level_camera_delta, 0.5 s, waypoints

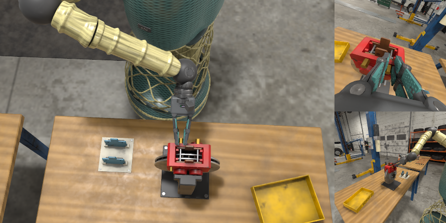R 42 1127 339, -4 52 -86, -100 0 5, 16. Base. Camera 1435, -1 93 36, 100 1 0

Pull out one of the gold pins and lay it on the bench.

R502500551500500500484 B500500500
